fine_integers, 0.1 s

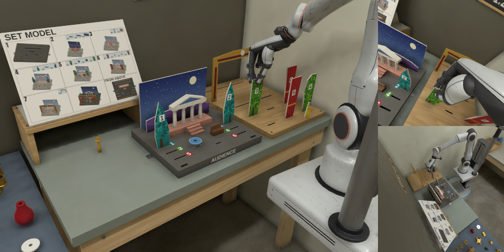R 572 -85 986, -2 19 -98, 99 11 0, 1, tips 22 54 177, 34 76 179, 9 77 178, -14 57 93, -30 56 84. Base. Camera -344 761 1436, 76 -44 -48, -50 -86 1
57209,-8508,98622,-20014,-22273,-1892,97,2152,5428,17694,3415,7597,17883,873,7713,17794,-1393,5745,9281,-3023,5560,8360,0,0,0

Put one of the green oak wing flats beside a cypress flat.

57207,-8514,98602,-20014,-22277,-1887,0,2248,7257,17068,3115,6497,17483,873,7013,17394,-1395,5745,8955,-2923,5660,7960,9,-8,0
